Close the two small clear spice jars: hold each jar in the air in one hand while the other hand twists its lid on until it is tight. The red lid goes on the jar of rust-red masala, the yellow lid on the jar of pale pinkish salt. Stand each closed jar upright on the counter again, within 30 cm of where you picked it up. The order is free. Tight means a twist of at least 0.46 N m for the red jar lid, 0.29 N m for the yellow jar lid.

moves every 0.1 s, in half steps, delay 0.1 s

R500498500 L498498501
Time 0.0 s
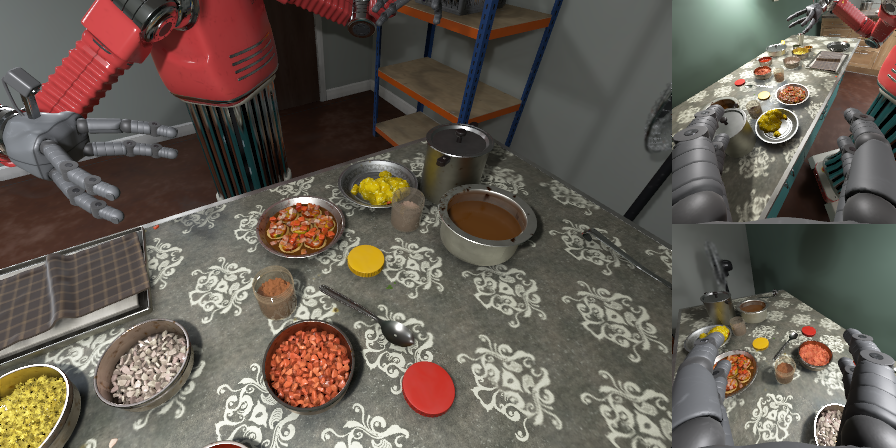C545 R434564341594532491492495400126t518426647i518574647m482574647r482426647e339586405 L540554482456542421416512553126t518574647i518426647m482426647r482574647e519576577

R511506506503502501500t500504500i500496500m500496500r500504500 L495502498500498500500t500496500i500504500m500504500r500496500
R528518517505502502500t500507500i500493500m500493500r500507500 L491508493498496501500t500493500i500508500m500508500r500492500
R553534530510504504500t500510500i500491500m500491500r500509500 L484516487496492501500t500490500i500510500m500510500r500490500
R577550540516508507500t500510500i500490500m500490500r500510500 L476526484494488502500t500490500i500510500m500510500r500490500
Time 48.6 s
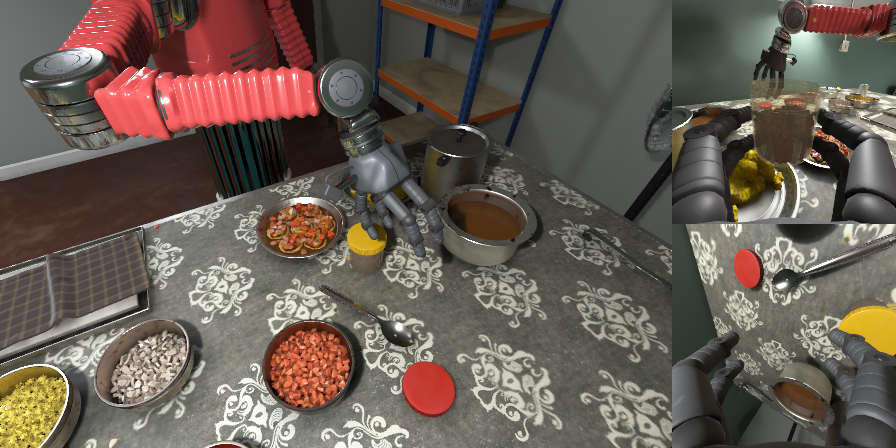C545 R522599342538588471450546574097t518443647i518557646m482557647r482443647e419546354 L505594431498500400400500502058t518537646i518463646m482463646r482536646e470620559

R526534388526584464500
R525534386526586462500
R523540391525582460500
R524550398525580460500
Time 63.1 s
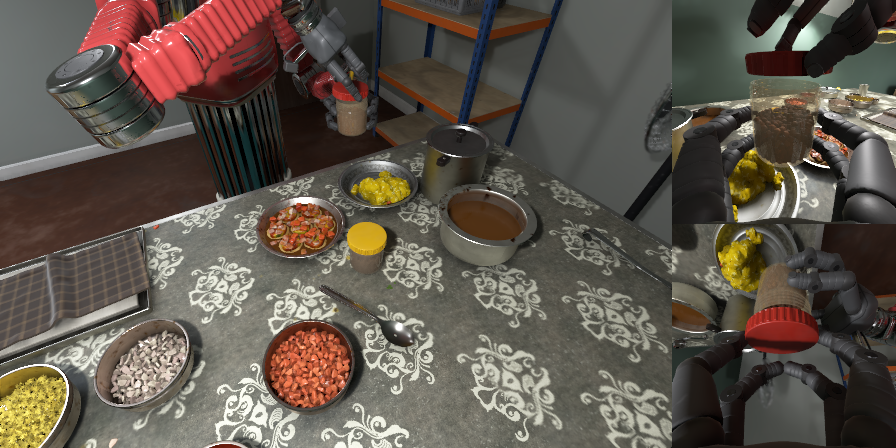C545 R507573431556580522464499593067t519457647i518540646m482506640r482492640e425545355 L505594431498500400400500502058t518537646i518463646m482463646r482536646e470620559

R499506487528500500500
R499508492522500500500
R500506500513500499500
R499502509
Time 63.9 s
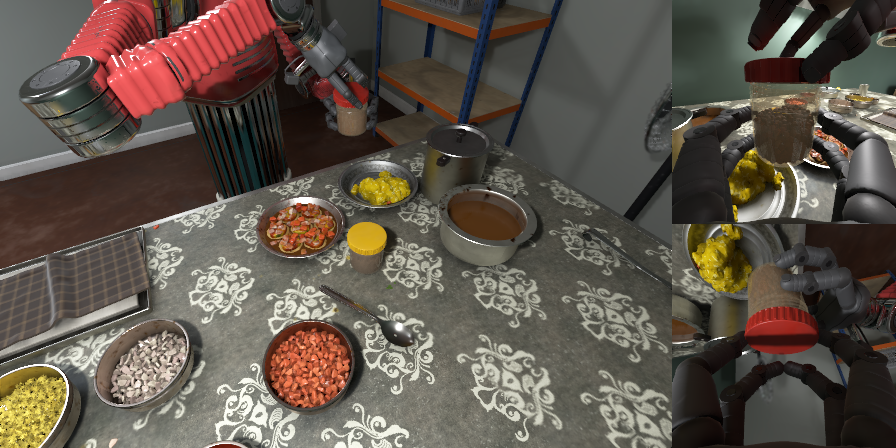C545 R508575431556575535463485592067t519457647i518540646m482506640r482492640e417548354 L505594431498500400400500502058t518537646i518463646m482463646r482536646e470620559

R499504507479500502500
R498506505481500501500
R497510503487500499500
R497510499
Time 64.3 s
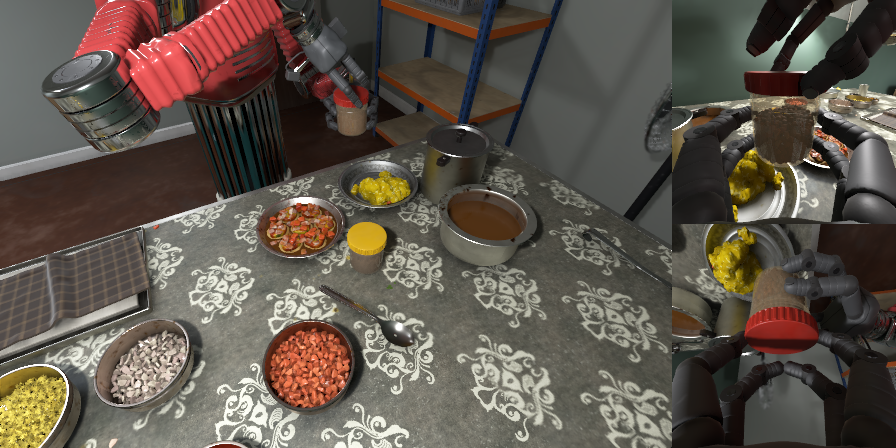C545 R507577431556579524464497593067t519457647i518540646m482506640r482492640e424547355 L505594431498500400400500502058t518537646i518463646m482463646r482536646e470620559

R497506499498500501500
hold
hold
hold
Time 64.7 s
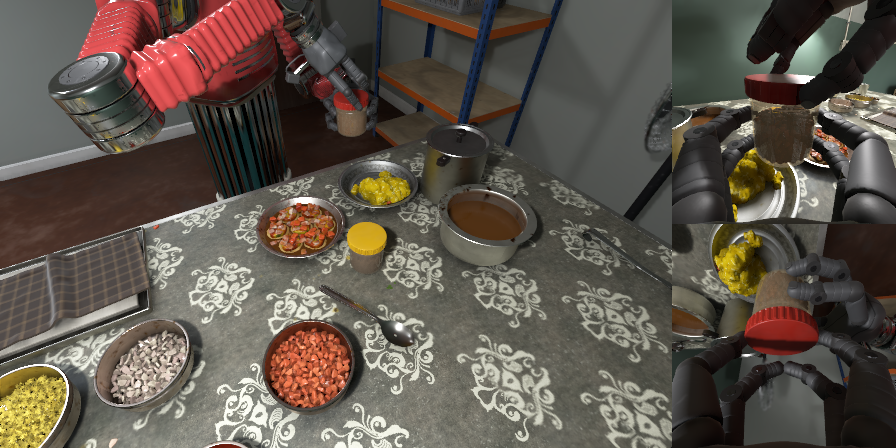C545 R507578431556580522464500593067t519457647i518540646m482507640r482492640e424547355 L505595431498501400400500502058t518537646i518463646m482463646r482536646e470620559

hold
hold
hold
hold
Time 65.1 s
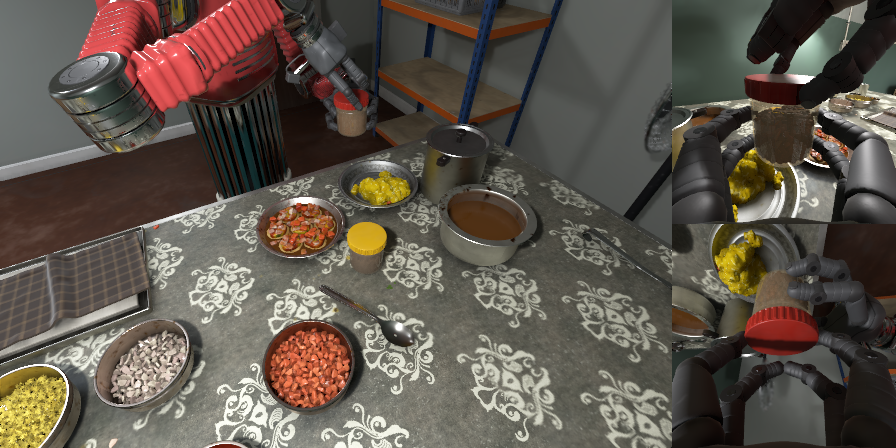C545 R507578431556580522464500593067t519457647i518540646m482507640r482492640e424547355 L505594431498500400400500502058t518537646i518463646m482463646r482536646e470620559

hold
hold
hold
Rt499525496i501464490
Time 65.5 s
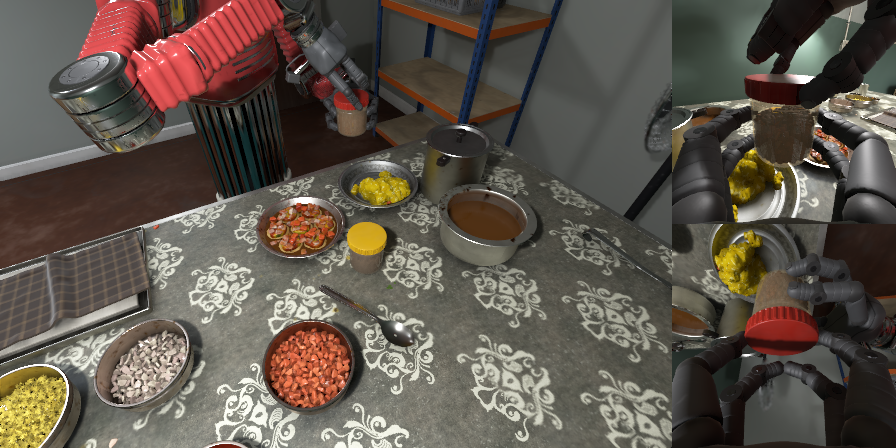C545 R507578431556580522464500593067t519457647i518540646m482507640r482492640e424547355 L505594431498500400400500502058t518537646i518463646m482463646r482536646e470620559

Ri501464490
Ri501464490
Ri501464490
Ri501464490
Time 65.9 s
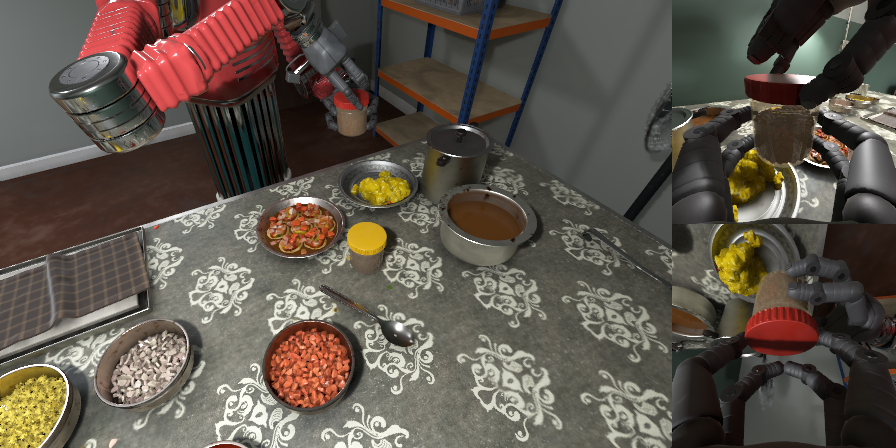C545 R507578431556580522464500593067t518457647i518540646m482507640r482492640e424547355 L505594431499500400400500501058t518537646i518463646m482463646r482536646e470620559

Ri501464490
Ri501464490
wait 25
Rt500514499i500479497m500499500r500501500
Rt500501500i500498500m500499500r500501500
Rt500499500i500501500m500501500r500499500
hold
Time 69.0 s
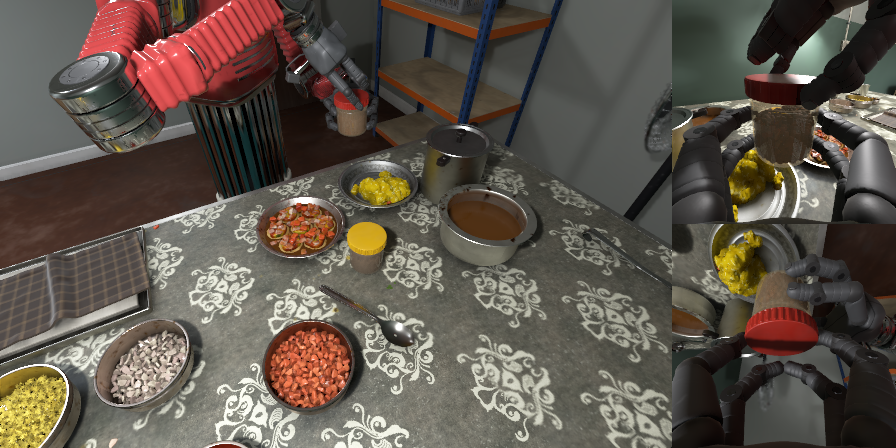C545 R507578431556580522464500593069t518456647i518541647m482507640r482492641e424547355 L505594431499500400400500501058t518537646i518463646m482463646r482536646e470620559

Rt501500500m500502500r500498500
Rt500499500i500501500
Rt500496500i500504500m500504500r500495500
Rt500492500i500509500m500516504r500484504
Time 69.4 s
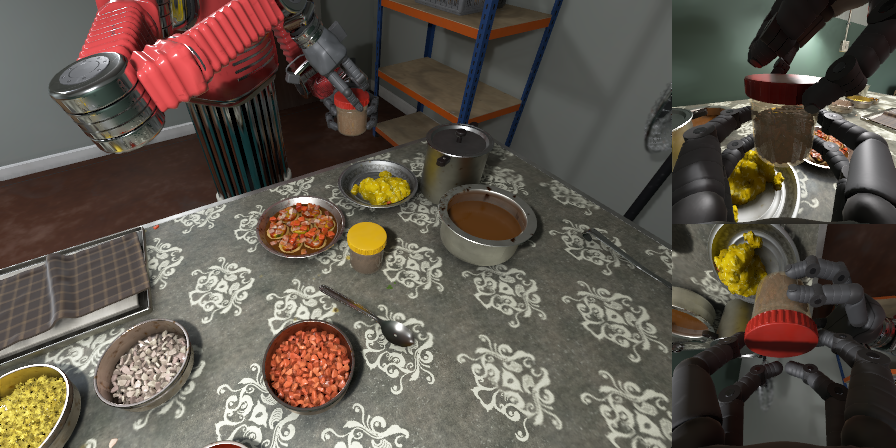C545 R507578431556580522464500593073t518453647i518543646m482509641r482490641e424547355 L505594431498500400400500502058t518537646i518463646m482463646r482536646e470620559

Rt500491500i500510500m500525505r500475505
Rt500490500i500510500m500530505r500471505
Rt500495500i500506500m500526502r500475502
Rt501499500i500502500m500519501r500482501
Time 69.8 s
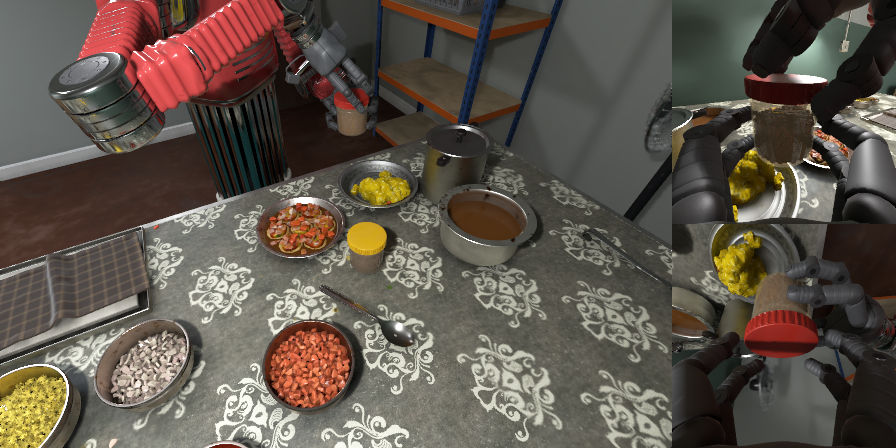C545 R507578431556580522464500593096t518442647i518554647m482536646r482463647e424547355 L505594431498500400400500502058t518537646i518463646m482463646r482536646e470620559

Rt501502500i500499500r500490500
Rt500502500i500498500
R498496501493490499500t500503500i500497500
R498492501479470496500t500503500i500497500
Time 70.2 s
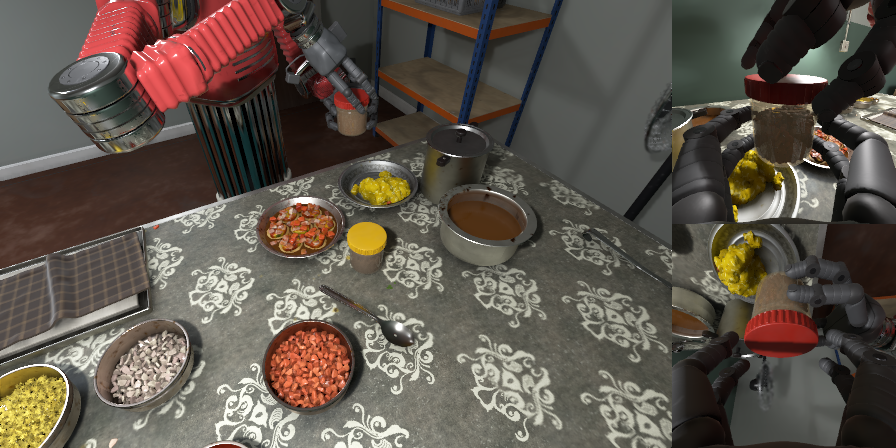C545 R507578431556580522463500593095t518443647i518554647m482550647r482450647e424547355 L505594431498500400400500502058t518537646i518463646m482463646r482536646e470620559

R498488501463448493500t500503500
R498486501449430492500t500503500
R500486500443416493500i500499500
R500490500443412493500t500502500e526476507
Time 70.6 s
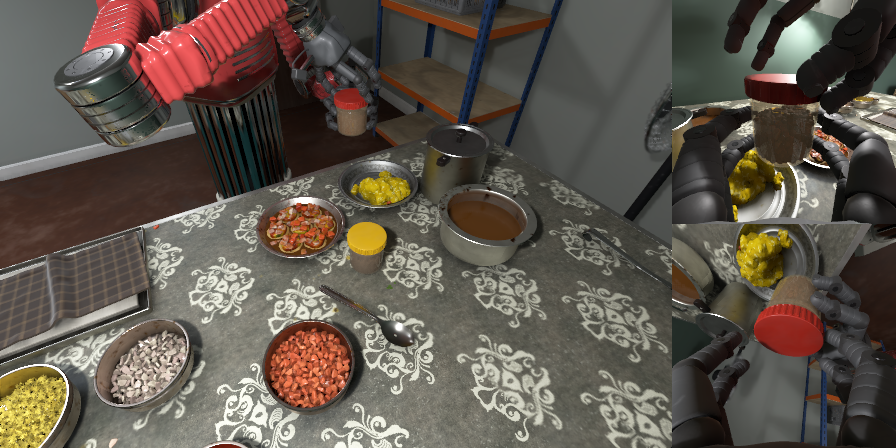C545 R507577431552583521436522574089t519447647i518552647m482550647r482449647e427545356 L505594431498500400400500502058t518537646i518463646m482463646r482536646e470620559

R500494500445412492500e524476506
R497496499448408493500t500501500i500496500
R497498499450408494500
R499496498450404494500i500493501 L496496501499500498500
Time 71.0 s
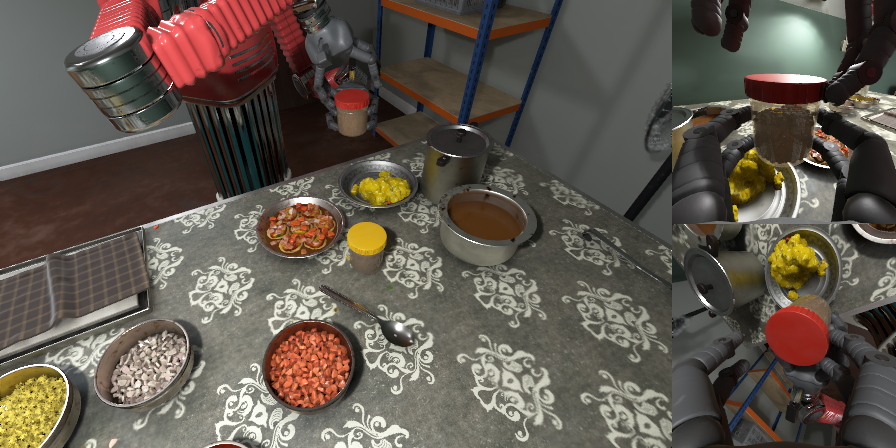C545 R507576431543589517410543501091t519448647i518556646m482550647r482449647e432541357 L505594431499500400400500501058t518537646i518463646m482463646r482536646e470621559

R500498500453404495500i500492501 L496498501
R500498500455404496500i500493501
R500498500458402498500i500493501e520484507
R500498500461404499500
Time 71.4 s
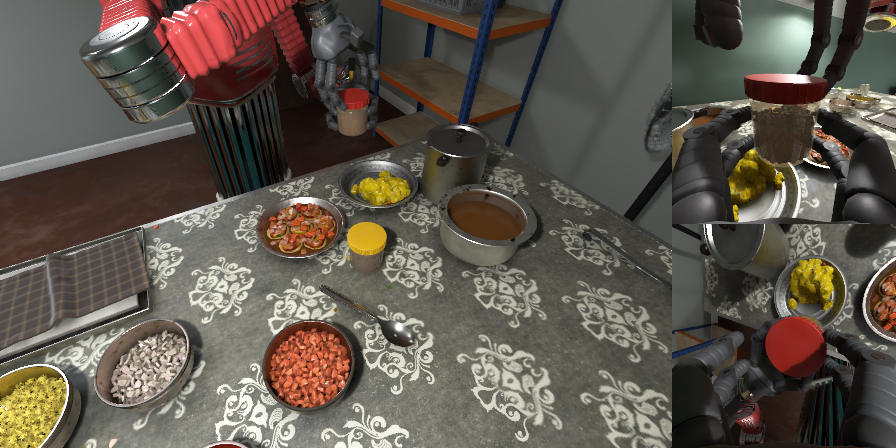C545 R506576431535593514429536439086t519449647i518551647m482552647r482449647e437539359 L505594431499500400400500501058t518537646i518463646m482463646r482536646e470621559

R498498501462400498500i500498500
R498500501465400499500i500502500
R497500499468400500500i500503499
R498498501471400503500i500503500
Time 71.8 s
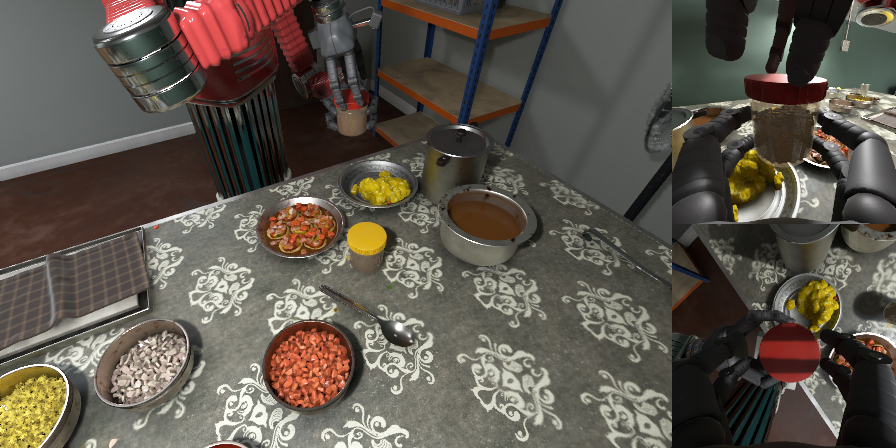C545 R506577431527596511488514402083t519449647i518548647m482551647r482449647e441536361 L505594431499500400400500501058t518537646i518463646m482463646r482536646e470620559

R498498501471398503500i500502500e522486513
R498498501474398504500
R498498501476398505500
R497500499479398506500
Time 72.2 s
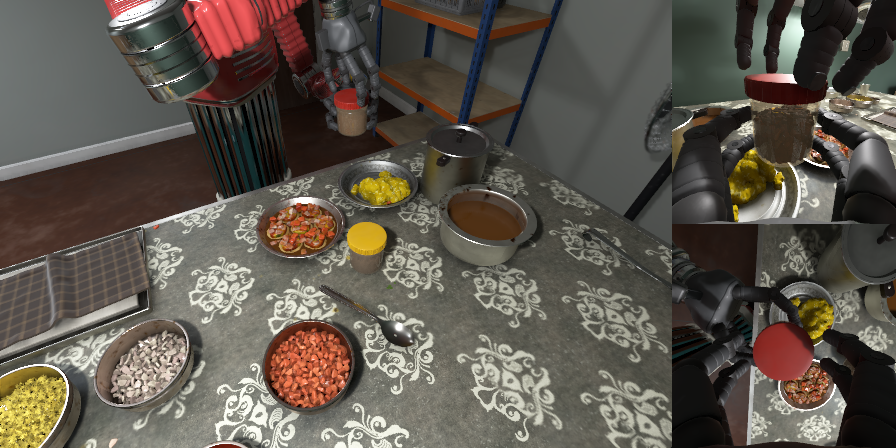C545 R506577430517598507563495422086t519449647i518551647m482551647r482449647e445534363 L505594431499500400400500501058t518537646i518463646m482463646r482536646e470620559

R497500499481396506500
R498500501484396509500
R498504501487398510500
R500510500489398509500e518496512
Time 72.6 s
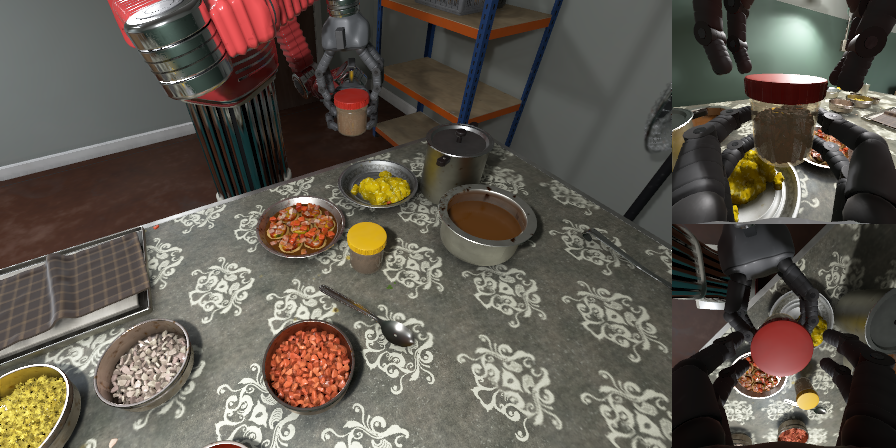C545 R505577430509600504597492476086t519449647i518551647m482551647r482449647e450534365 L505594431499500400400500501058t518537646i518463646m482463646r482536646e470620559

R497516499490408508500e515498511
R498512501494430507500e512502508
R496510501496452506500e512510508
R500502500499476503500e506506504
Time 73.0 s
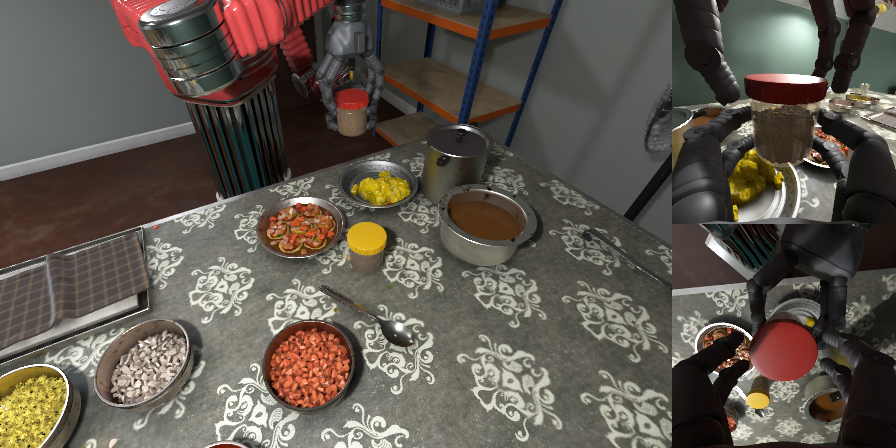C545 R505580430501600500592498538086t519449647i518551647m482551647r482449647e453535367 L505594431499500400400500501058t518537646i518463646m482463646r482536646e470620559

hold
hold
hold
hold
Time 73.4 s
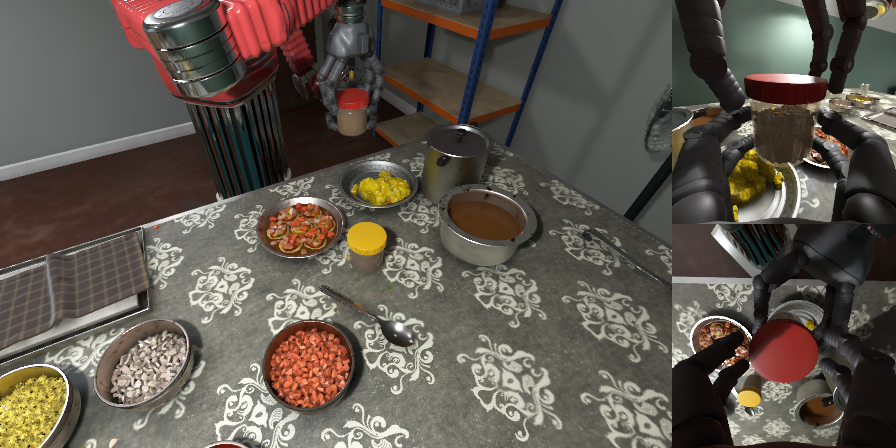C545 R505581430500600500588500548086t519449647i518551647m482551647r482449647e453535368 L505594431499500400400500501058t518537646i518463646m482463646r482536646e470621559

hold
hold
hold
hold
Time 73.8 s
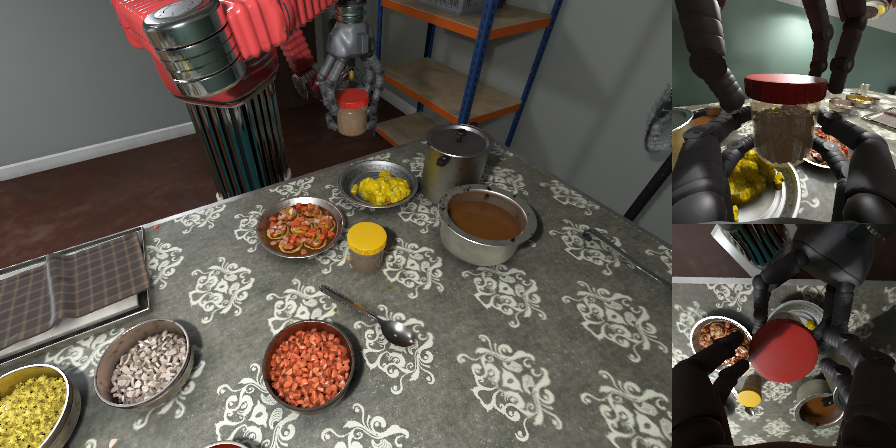C545 R505581430500600500588500548086t519449647i518551647m482551647r482449647e453535368 L505594431499500400400500501058t518537646i518463646m482463646r482536646e470621559

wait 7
Rt500501500
Rt500505500i500497500m500496500r500504500
Rt500508500i500494500m500493500r500507500
Rt500510500i500491500m500490500r500510500
Rt500508500i500489500m500489500r500511500
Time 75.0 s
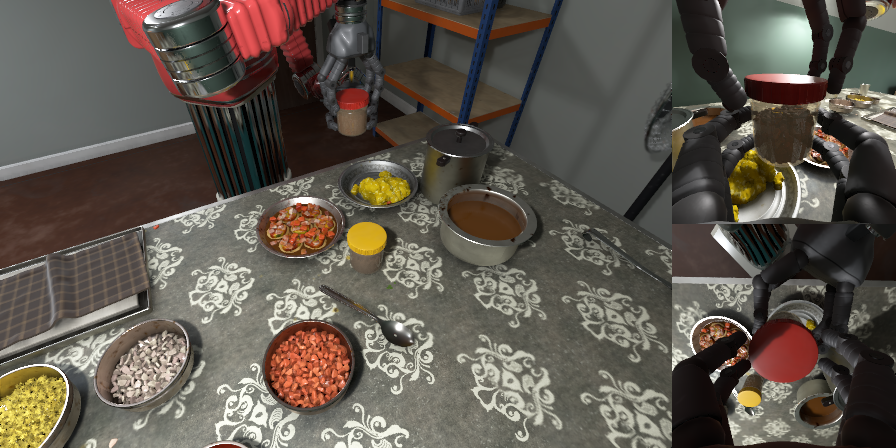C545 R505581430500600500588500548081t519452647i518549647m482549647r482451647e453535368 L505594431499500400400500501058t518537646i518463646m482463646r482536646e470621559

Rt500506500i500489500m500489500r500511500
Rt500499500i500489500m500489500r500502500
Rt500508499i500489498m500488498r500512498
Rt500523495i500470492m500470492r500533491
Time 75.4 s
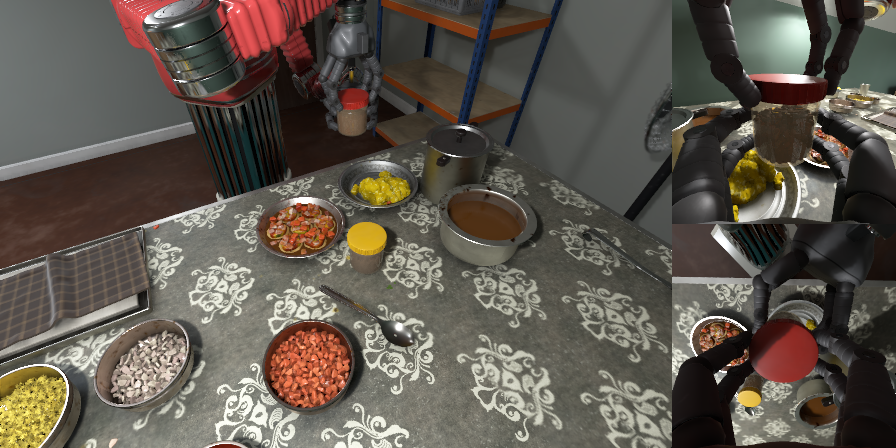C545 R505581430500600500588500548064t519459647i518539647m482539647r482459647e453535368 L505594431499500400400500501058t518537646i518463646m482463646r482536646e470621559

Rt500536489i500455482m500454482r500551480
Rt500537488i500452480m500452480r500552479
Rm500452479r500550479
Rm500451479
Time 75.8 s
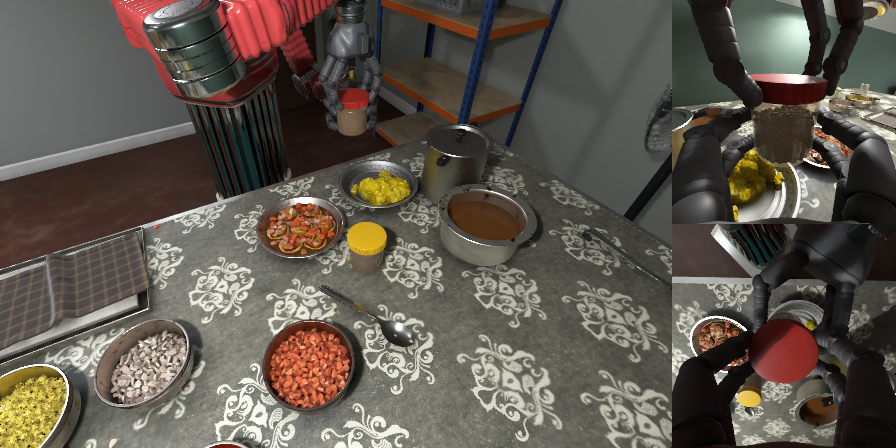C545 R505581430500600500588500548059t519462646i518537647m482537646r482462646e453535368 L505594431499500400400500501058t518537646i518463646m482463646r482536646e470621559

hold
hold
hold
hold
R496496501
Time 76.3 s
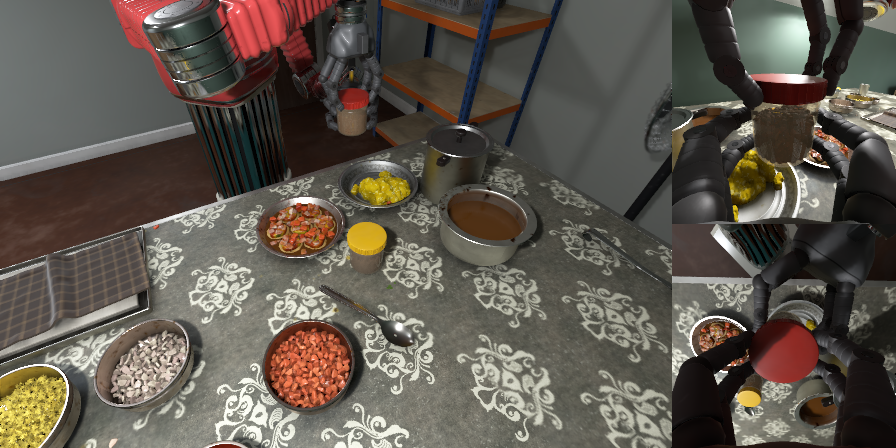C545 R505581430500600500588500548059t519462646i518537647m482537646r482462646e453535368 L505594431498500400400500502058t518537646i518463646m482463646r482536646e470621559

hold
hold
hold
hold
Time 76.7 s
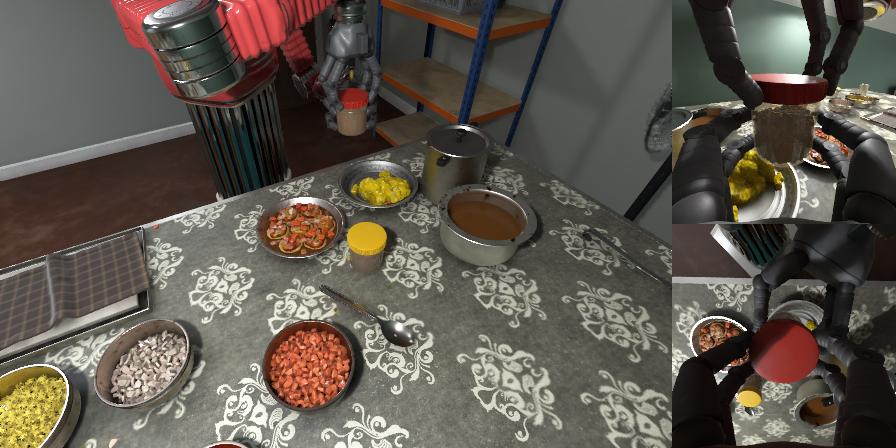C545 R505581430500600500588500548059t519462646i518537647m482537646r482462646e453535368 L505594431498500400400500502058t518537646i518463646m482463646r482536646e470621559

hold
hold
R498496501500526500500
R498496501500554500500
R498498501500582500500
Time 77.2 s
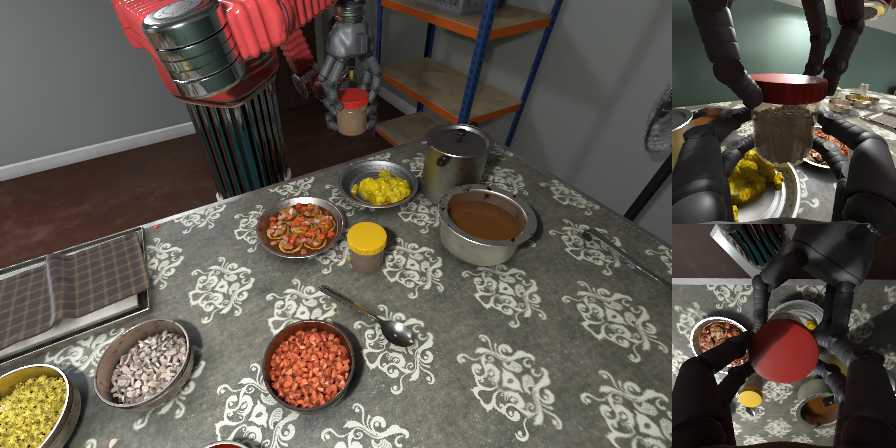C545 R505581430500600500590500543059t519462646i518537647m482537646r482462646e453535368 L505594431498500400400500502058t518537646i518463646m482463646r482536646e470621559

R498498501500600500500
R498498501500610500500
R498498501500614500500e501488502
R497498499500614500500
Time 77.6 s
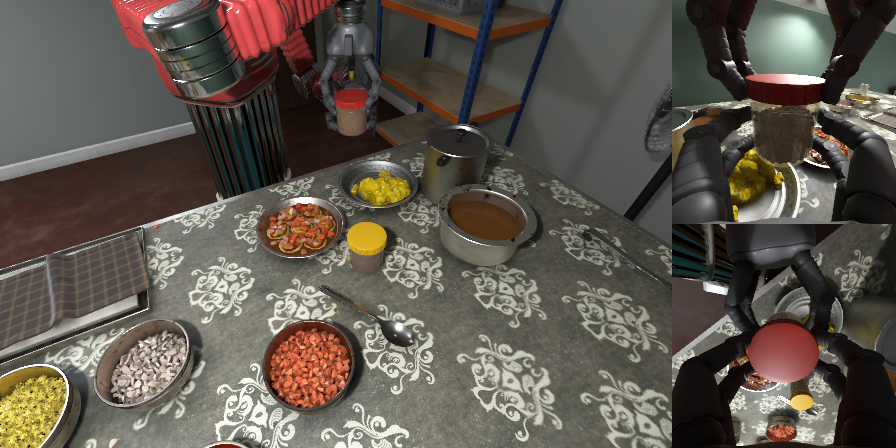C545 R505581430501600500598499479059t519463646i518537647m482537646r482462646e453535368 L505594431498500400400500502058t518537646i518463646m482463646r482536646e470621559

R497498499500614500500
R497500499500616500500
R499498498500616500500
R498498501500612500500
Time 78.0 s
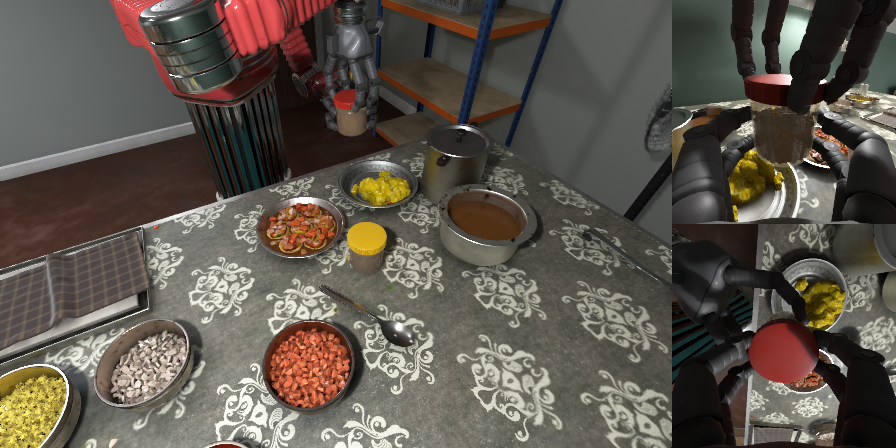C545 R505582430500600500561500420059t520463646i518537647m482537646r482462646e453534367 L505594431498500400400500502058t518537646i518463646m482463646r482536646e470620559

R497498499500614500500e497494497
R497498499500614500500t499534489i501452480m501451479r501549480
R497498499500612500500i501452480m501451479r501550480
R496496501498612501500i501452480m501451479r501550480
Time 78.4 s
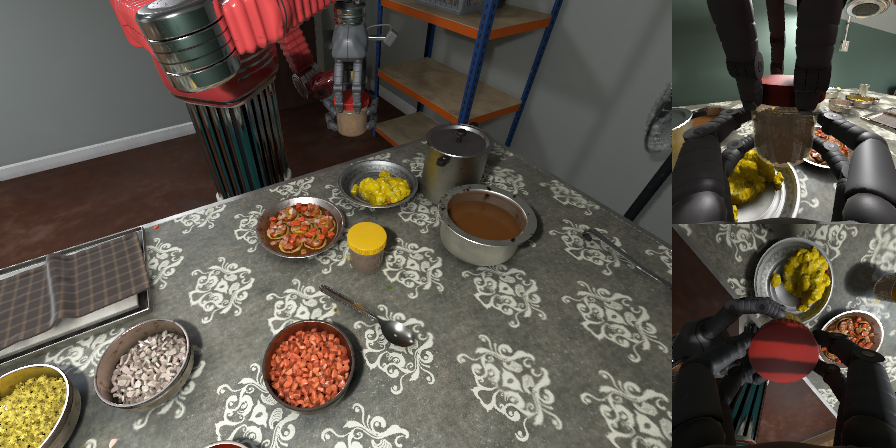C545 R505582430501600500475500403059t520462646i518537647m482537646r482462646e452533367 L505594431498500400400500502058t518537646i518463646m482463646r482536646e470621559

R496498501498612501500i501452479m501451479r501550479e500488500
R496498501498614501500i501452479m501451479r501550479
R496498501501612502500i501452480m501451479r501550480
R496498501501614502500i501452480m501451479r501550480
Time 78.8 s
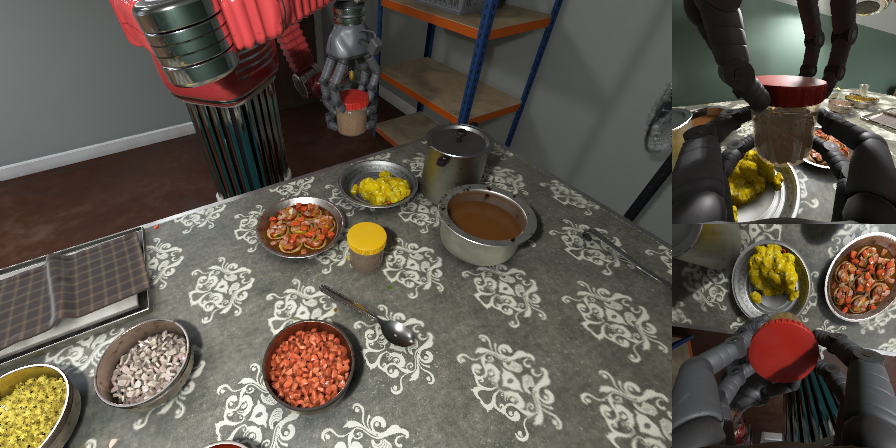C545 R505582430501600500414501449059t519462646i518537646m482537646r482462646e452531367 L505594431498500400400500502058t518537646i518463646m482463646r482536646e470620559

R498498501501612502500i501452480m501451479r501550480
R496498501499614503500i501452480m501451479r501550480
R496498501501612502500i502452480m501451479r501550480
R496498501501600502500i502452480m502452479r502550480e500490500
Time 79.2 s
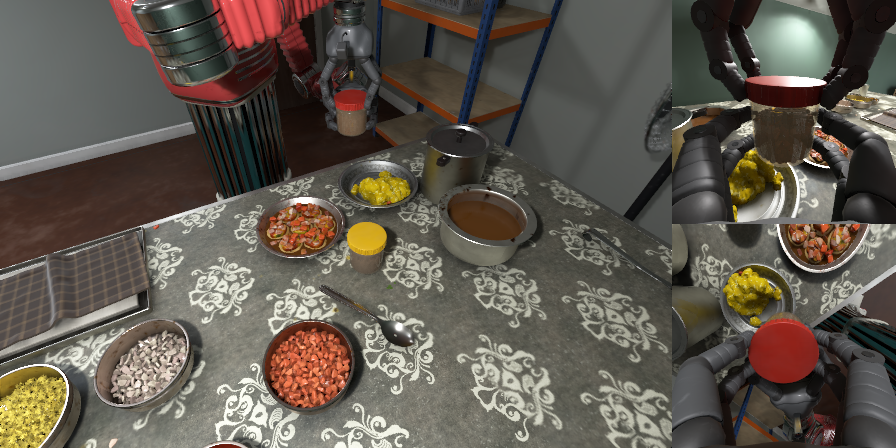C545 R505582430501600500404501527059t519462646i518537647m482537646r482462646e452531367 L505594431498500400400500502058t518537646i518463646m482463646r482537646e470620559

R496498501501586502500i502452480m502452479r502550480
R497498503501564502500i502452480m502451479r502550480
R499498503501546502500i502452480m502451479r502550480
R498498501501536502500i502452480m502451479r502550480
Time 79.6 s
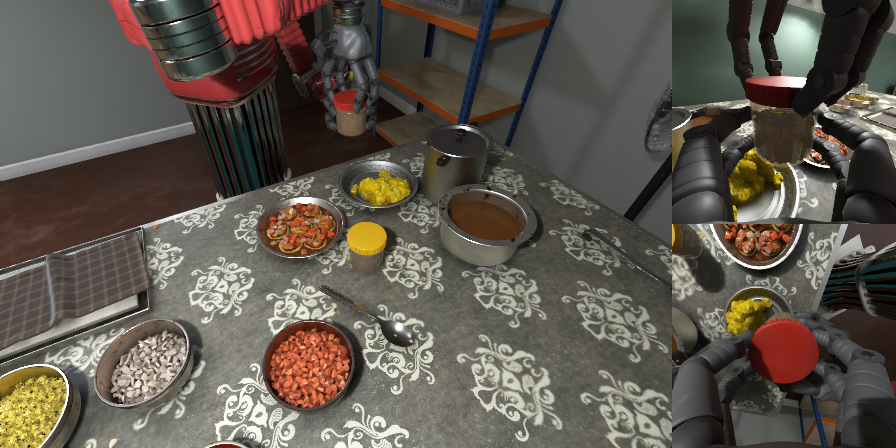C545 R505582430501600500436501577059t519462646i518537647m482537646r482462646e452530367 L505594431498500400400500502058t518537646i518463646m482463646r482537646e471620559

R498498501500534500500i502452480m502451479r502550480
R498498501500528500500i502452480m502451479r502550480
R498498501501520502500i502452480m502451479r502550480
R498498501501516502500i502452480m502451479r502550480
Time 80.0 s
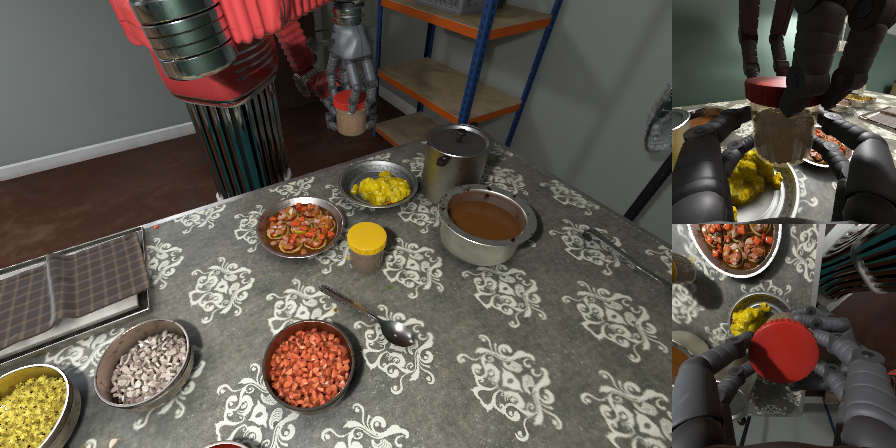C545 R505582430501600499454501589059t519462646i518537647m482537646r482462646e452530367 L505594431496500400400500504058t518537646i518463647m482463646r482536646e471620559

R498498501500516500500i502452480m502451479r502550480
R498498501500518500500i502452480m502451479r502549480
R498498501500518500500i502452480m502451479r502550480
R498498501501516502500i502452480m502451479r502550480
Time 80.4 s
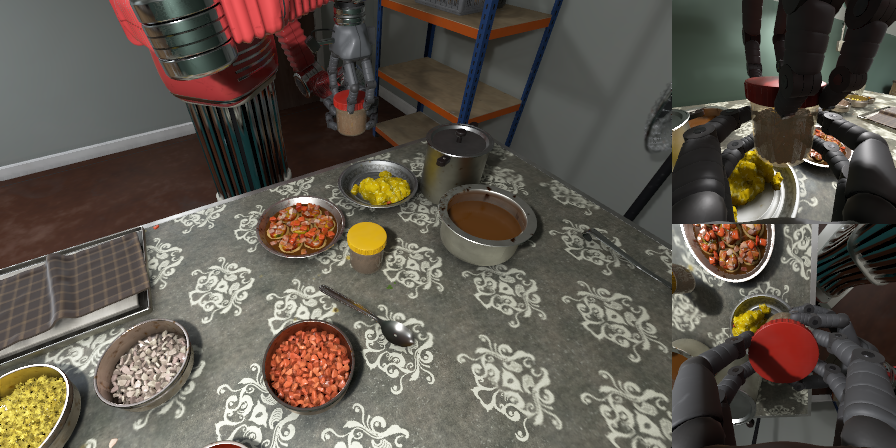C545 R505582430501600499461501592059t519462646i518537647m482537646r482462646e452530367 L505594431496500400400500504058t518537646i518463647m482463646r482536646e472620559

R498498501501516502500i502452480m502451479r502549480
R498498501500500500500i502452480m502451479r502549480 L498498501500500500500
Rt499535489i502452480m502451479r502549480
Ri502452480m502451479r502550480
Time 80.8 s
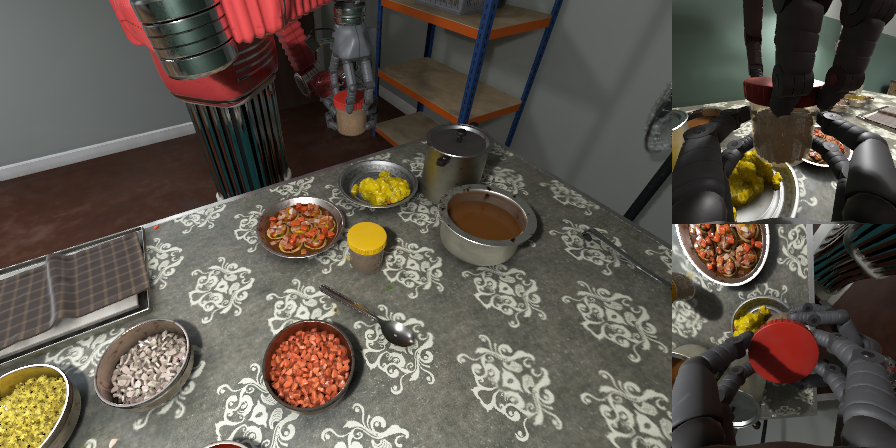C545 R505582430501600499464501593059t519462646i518537647m482537646r482462646e452530367 L505594431494500400400500506058t518536646i518462647m482462647r482536646e473619560

Ri502452480m502451479r502550480
Ri502452480m502451479r502549480
Ri502452480m502451479r502549480
Ri502452480m502451479r502549480
